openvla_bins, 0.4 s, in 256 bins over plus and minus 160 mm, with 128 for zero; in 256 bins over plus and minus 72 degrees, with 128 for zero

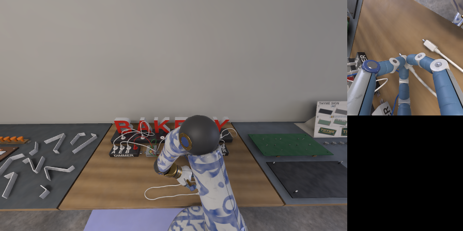R 134 357 632, 75 52 42, -66 63 41, 6, tips 0 -8 144, 12 4 145, -12 4 145. Base. Camera 717, 0 -82 -58

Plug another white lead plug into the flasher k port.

129 125 126 128 128 128 0 128 128 128 128 128 128 128 128 128 128 128 128
